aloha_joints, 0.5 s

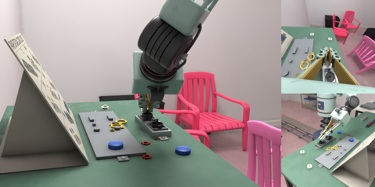R joints -54 63 85 93 -47 139, 817 664 62, 79 -16 -59, -21 -98 -1, 5. Torso joints 147. Camera -75 957 293, 94 -28 -21, -29 -96 2
[-0.944, 1.092, 1.486, 1.619, -0.827, 2.429, 0.03, 0.147]

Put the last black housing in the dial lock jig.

[-0.945, 1.092, 1.486, 1.617, -0.827, 2.431, 0.00, 0.147]
